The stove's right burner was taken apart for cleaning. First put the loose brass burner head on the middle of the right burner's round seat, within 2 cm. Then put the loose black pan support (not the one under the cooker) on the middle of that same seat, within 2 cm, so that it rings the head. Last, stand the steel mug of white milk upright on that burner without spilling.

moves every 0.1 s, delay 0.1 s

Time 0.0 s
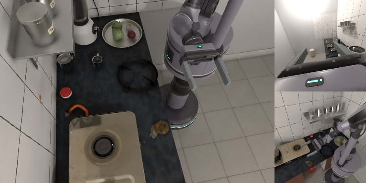C560 R561644340522507403403489478110e570576449

hold
R499501499
R497506497501501499500
R493516494502502498500
R489527491503503497500
R484539489505505496500
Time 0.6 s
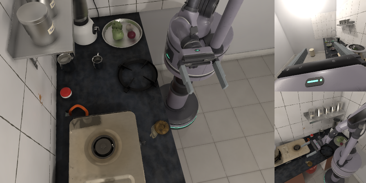C560 R559649339520508402403492479110e568577446

R480550489506506495500
R478560491507508495500
R477571494509509496500
R477580499511510496500
R477586506512511496500
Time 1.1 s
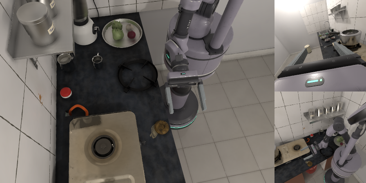C560 R548682334509520402400503492110e555590422

R480591514513512498500
R484591522514511499500
R488588529515511500500
R491582534515510501500
R495573536514508501500
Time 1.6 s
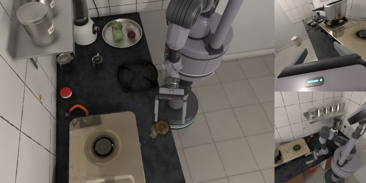C560 R539731344491543410401506512110e541620399

R497562535512507501500
R499549532510506501500
R500535525509504501500
R501521516506502501500
R500509507
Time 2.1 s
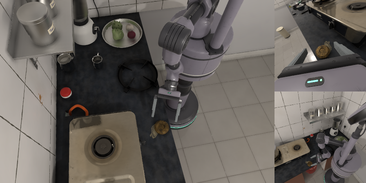C560 R538759360482557420403501522110e536644392

R500503502
hold
hold
R499505496501500500490
R498511491
R497516487
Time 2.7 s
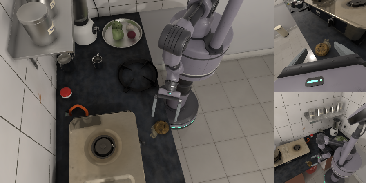C560 R537762360482559421403500523110e537647391

R497521486
R497520487
R498517491
R499513495
R499509497
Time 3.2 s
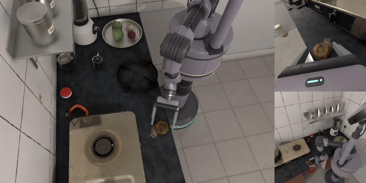C560 R536771354482559421403500523100e538654389

R500505499
R500502500
hold
hold
R500500500500500500460
R500500500500500500460
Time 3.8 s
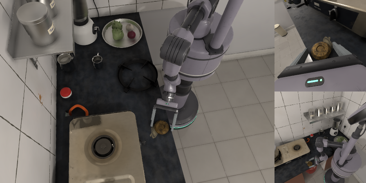C560 R536774353482559421403500523100e539657388

R500500500500500500460
R500500500500500500460
R500500500500500500490
R500500500500500500490
R500499500500500500490
R500491500500501500500
R500480500500502500500
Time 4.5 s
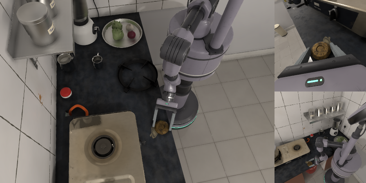C560 R536774353482559421403500523079e539657388

R500468500500502500500
R498458499500503500500
R493452498500504500500
R487451497499504500500
R476456495499505501500
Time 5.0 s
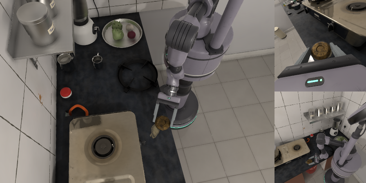C560 R534755353478560423404500528079e542636391

R465463494500506501500
R457474492500507500500
R451483491499507500500
R448492491500507500500
R448497492500507500500
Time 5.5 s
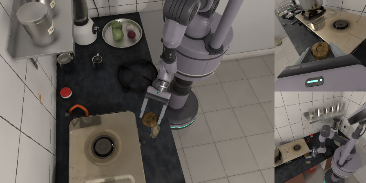C560 R514738349469559425408500538079e537618403

R449500492500506501500
R449501492500506501500
R451501492500506500500
R456500493500505500500
R468499495500504501500
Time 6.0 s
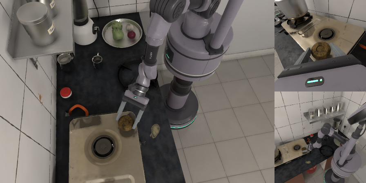C560 R486738344461559429412501548079e527621409

R480500497
R489500498
R496500499500501500500
hold
hold
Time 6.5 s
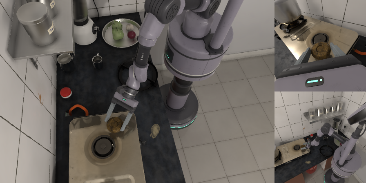C560 R475738343458559431414500552079e524623410

hold
hold
R496500494
R491502485
R486504476
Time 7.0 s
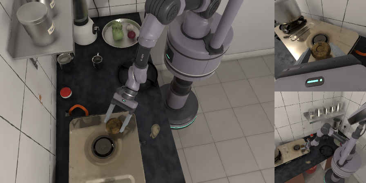C560 R473738339458559431415500552079e524625409

R482505470
R480508467
R481510468
R486512476
R491513485
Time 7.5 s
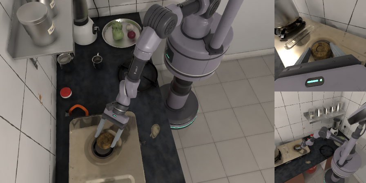C560 R464743324459560431414500552079e523635404

R495512493
R498509498
R500505499
R500502499
hold
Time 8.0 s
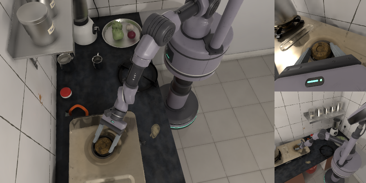C560 R462748320458559431415500552079e522643402

hold
R500500501500500500527
hold
hold
hold
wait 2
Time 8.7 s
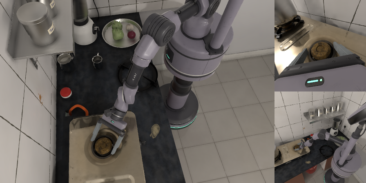C560 R462748320458559431415500552106e522644402

R500499500
R502491504
R505482510
R507475520
R508472531
R508479542
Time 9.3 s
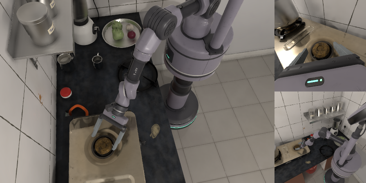C560 R464741325458559431415500552106e523635405

R507488550
R506493553
R506496553
R508498553500500500500
R510500553
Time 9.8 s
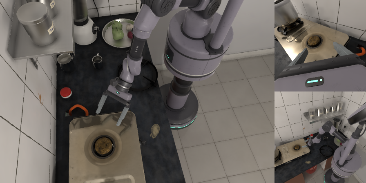C560 R468734353458559431415500552106e520620418

R511504553
R513507552500501499500
R515509551
R517511550
R519514549
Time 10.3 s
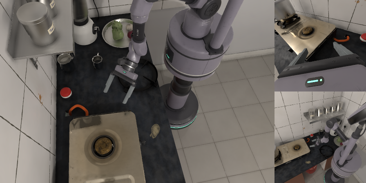C560 R475736382457559432415500553106e512616433

R520516549
R521518548
R522519547500500500500
R522520546
R522520545
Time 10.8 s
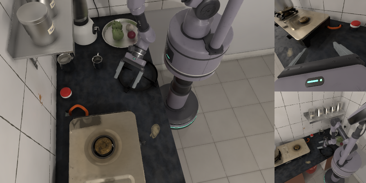C560 R486745409457559432415500553106e501626453

R522520543
R521518539
R516513529
R510509519
R505506510
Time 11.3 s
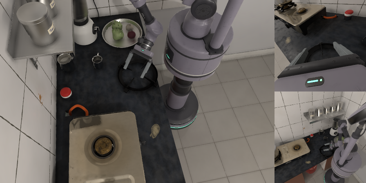C560 R497754430456559432416500553106e498640484

hold
R501501501
hold
hold
hold
